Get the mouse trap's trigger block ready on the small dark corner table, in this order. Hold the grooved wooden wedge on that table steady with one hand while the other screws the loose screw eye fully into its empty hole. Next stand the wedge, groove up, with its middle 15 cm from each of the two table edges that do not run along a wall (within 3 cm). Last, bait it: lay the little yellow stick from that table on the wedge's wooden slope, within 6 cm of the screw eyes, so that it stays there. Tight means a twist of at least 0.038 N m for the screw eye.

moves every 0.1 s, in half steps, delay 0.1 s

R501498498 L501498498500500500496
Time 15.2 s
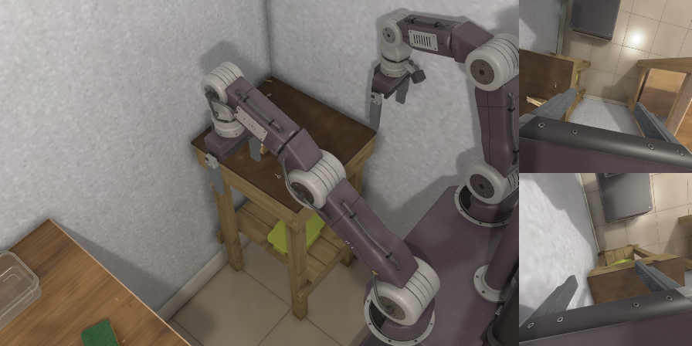C550 R562772521500600500433500426110e601690472 L467749457500600500433500426110e509713422

L503506505
L507516514502500501486
L512534529503500503500
L517552547506500505488
L521566561506500508500
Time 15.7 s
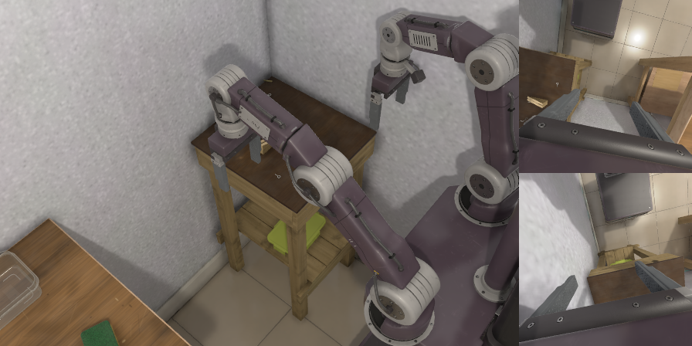C550 R562772521500600500433500426110e601690472 L468755462499600501433500425084e512710421

L521572567506500508489
L522574569508500507500
L520574571508500507489
L520574571508500507500
L520574568508500507488
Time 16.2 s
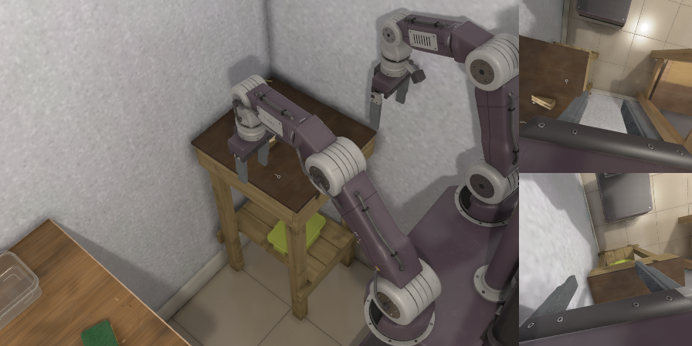C550 R562772521500600500433500426110e601690472 L474774480493600506433500425062e518708426

L520574568508500507500
L522574569508500507488
L520576571509502508500
L520576571509502508489
L522576569508500507500
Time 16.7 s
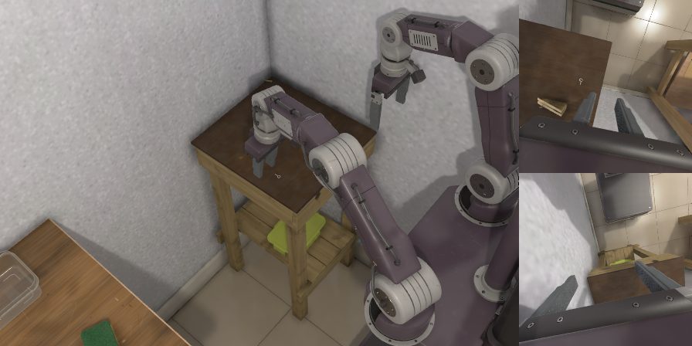C550 R562772521500600500433500426110e601690472 L480796500487598512433500426027e521718437

L520576568508500507493
L517574560508500507500
L513570552506500505500
L511554539
L506536524503500503500
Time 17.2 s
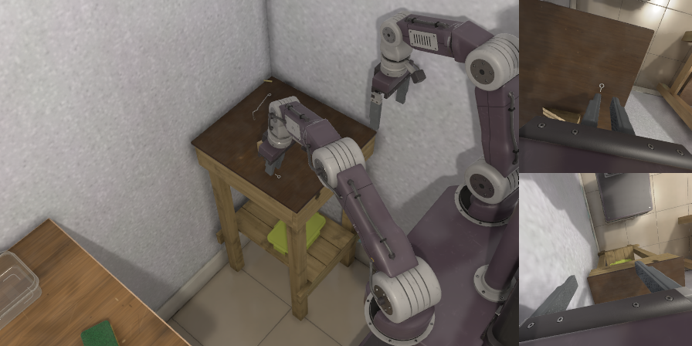C550 R562772522500600500433500426110e601690472 L484814514483597515433500425020e522733447

L504518511
L502506504502500501497
L500498500502500501497
L500498497500500500497
hold
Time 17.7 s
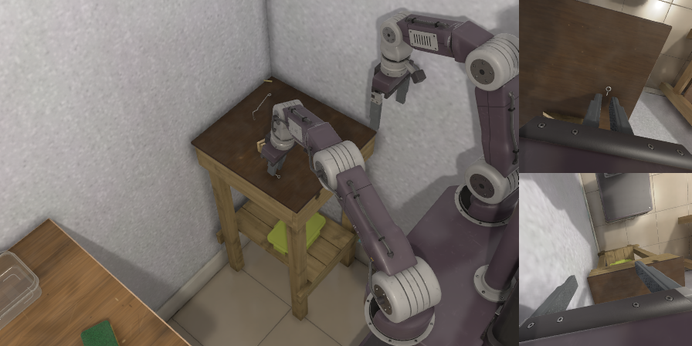C550 R562772521500600500433500426110e601690472 L485817516482597516433500426017e523735448

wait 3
L501498498
L500496497
hold
hold
L501498496500500500497
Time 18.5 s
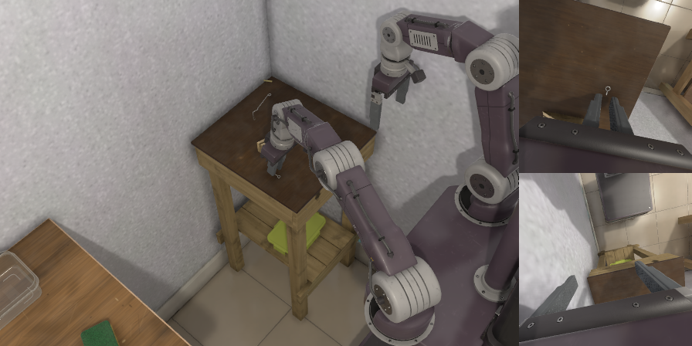C550 R562772521500600500433500426110e601690472 L485817516482597516433500426017e523735448

L500502497502500501497
L498506499
L498508499
L498508499
L498508499
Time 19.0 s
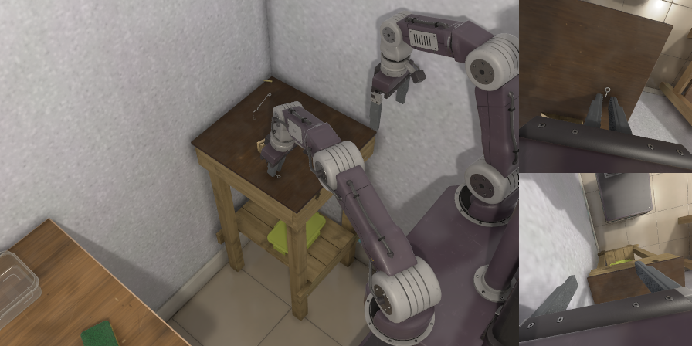C550 R562772521500600500433500426110e601690472 L484818516481597516433500426014e523735448

L500508500
L501506498
L501504498
L500504497
L500504497
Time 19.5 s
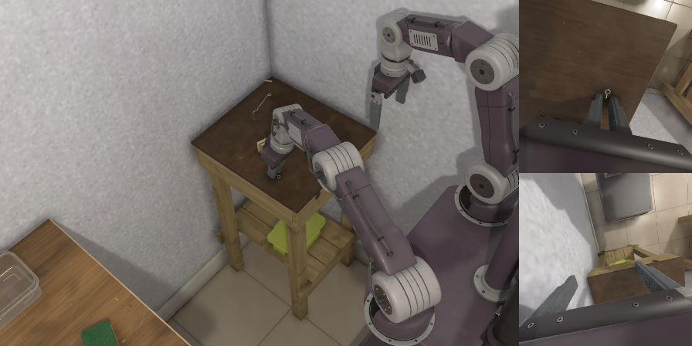C550 R562772521500600500433500426110e601690472 L484820516481597516433500426014e522737449

L500498497
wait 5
L501500498
L501500498500500500497
L501500498500500500496
hold
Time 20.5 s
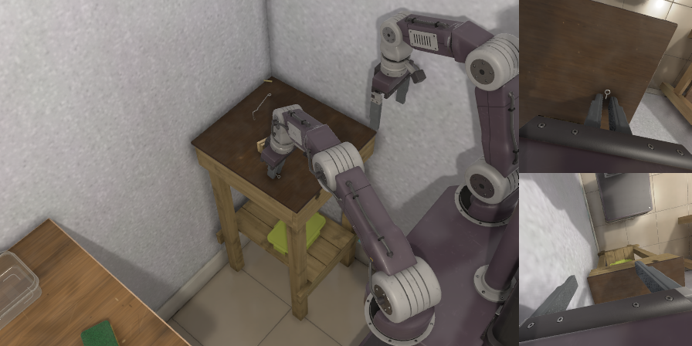C550 R562772521500600500433500426110e601690472 L484821516481597516433500426014e522737449

L500500497501500498497
hold
L500500497500500500497
hold
hold
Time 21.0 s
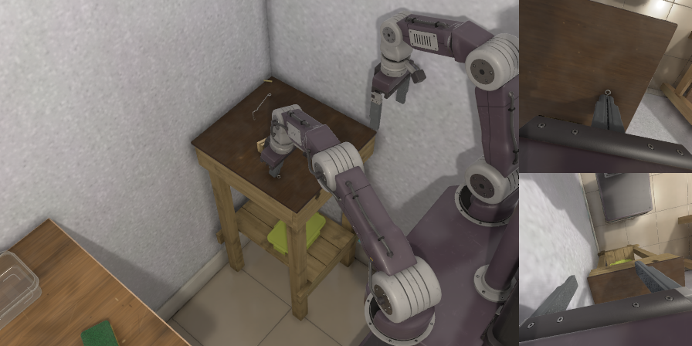C550 R562772521500600500433500426110e601690472 L484821516482597516433500426000e522737449

R493500496 L501496498501496496500
R486500495499500502492 L501488496502492491500
R473502492497498503500 L502478494503484484500
R461504487497496503486 L504468493503478479500
R454506486497496503500 L505462491505474476500
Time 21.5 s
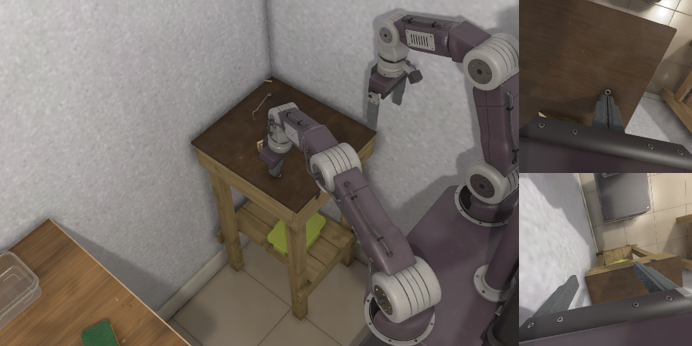C550 R558773521499600498434498425096e598691474 L485818515488598516440506420000e520738448

R452506485496496502493 L506462490510472474500
R452506488496498505500 L509464487508470473500
R451506486496498505494 L510468485507470471500
R454506486496496505500 L510478485505472473500
R452506485496496505494 L508486488505472473500
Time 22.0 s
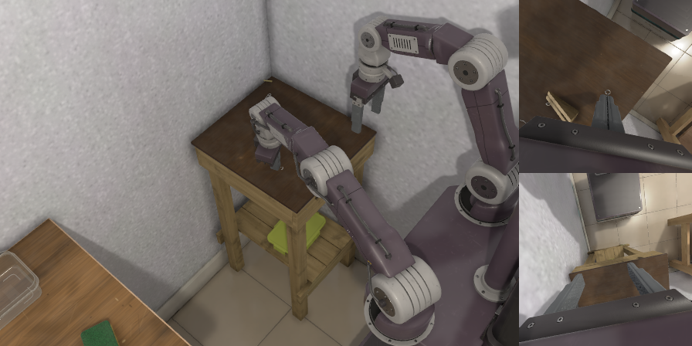C550 R545775518497600495436494423083e591694478 L486809513507597522466523409000e515735444

R451506486496498505500 L505490491505472473500
R452506488496498505493 L505492491504472471500
R452506488496496505500 L508492491504474471500
R452506488496496505494 L508492488504474471500
R452506488496496505500 L508492488502474470500
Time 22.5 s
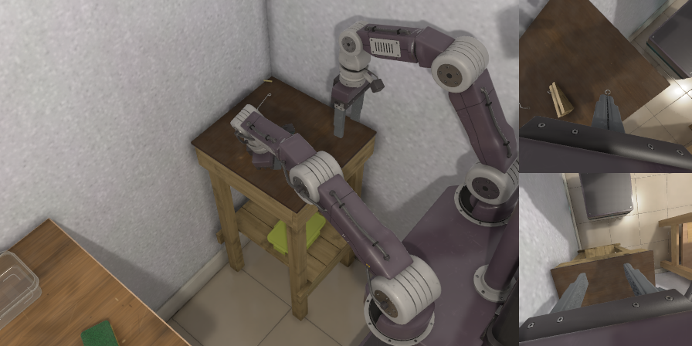C550 R534776515494599491438490422070e585697480 L488807511523593528493530405000e510736441

R452506488496498505494 L509492489502474470500
R451506486496498505500 L508492491502474470500
R451506486496496505493 L509490489504472471500
R452506488496496505500 L508492488504472471500
R452506488496498505494 L509492487505472473500
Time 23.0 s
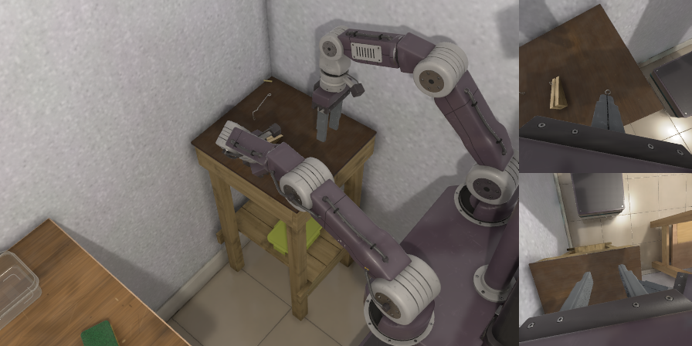C550 R519779512492599487442485420051e576704484 L490805509540583539528529409000e504734436

R454506486496498505500 L508492488505472473500
R452506488496496505493 L508492488504472471500
R452508488496496505500 L511492488504472471500
R454510489496496505491 L509492489505472473500
R457512486496496505500 L509492489505472473500
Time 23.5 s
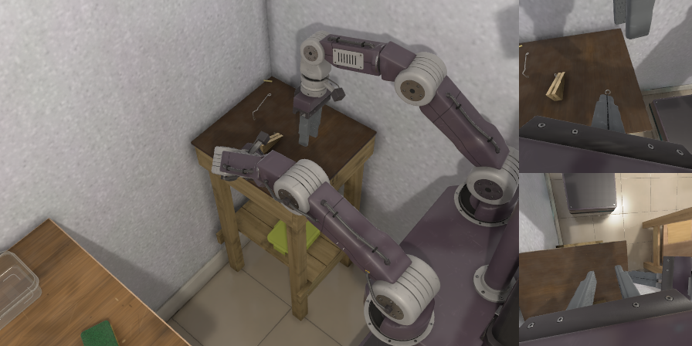C550 R508780510489598483444480419038e568711486 L491804506547571552554523419000e502730431

R457516486495496506494 L509492489504472471500
R462524486493496505500 L511492488504474471500
R471532488495498503495 L509492489504474474500
R482536487496498505500 L508492491504476477500
R492532488 L506494490503478479500
